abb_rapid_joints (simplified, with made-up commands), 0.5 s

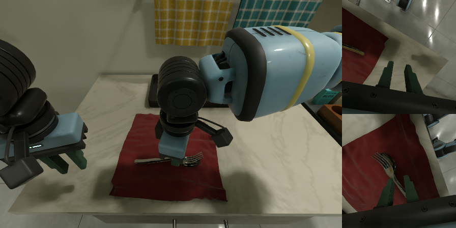R joints 141 16 -100 111 104 -79 17, 415 -15 865, 0 0 -100, -96 27 0, 22. L joints 148 54 -99 134 -72 88 -85, 371 207 908, 0 1 -100, -28 96 1, 26. Torso joints 298. Base. Head 0 45. Camera 228 0 1201, 71 0 -71, 0 -100 0
T_ROB_R: MoveAbsJ [141.1,16.4,-100.5,111.0,103.9,-79.4,17.3], v10, fine, tool0;
T_ROB_R: g_MoveTo 22.3;
T_ROB_L: MoveAbsJ [148.5,53.7,-99.3,134.4,-72.3,88.0,-84.8], v10, fine, tool0;
T_ROB_L: g_MoveTo 25.7;
Set_torso [298.0];
Set_base [0.0,0.0,0.0];
Set_head [0.1,44.9];

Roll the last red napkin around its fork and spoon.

T_ROB_R: MoveAbsJ [143.6,21.9,-101.0,118.6,104.8,-79.0,37.8], v80, fine, tool0;
T_ROB_R: g_MoveTo 25.3;
T_ROB_L: MoveAbsJ [145.9,49.7,-99.4,136.2,-74.9,85.5,-84.3], v60, fine, tool0;
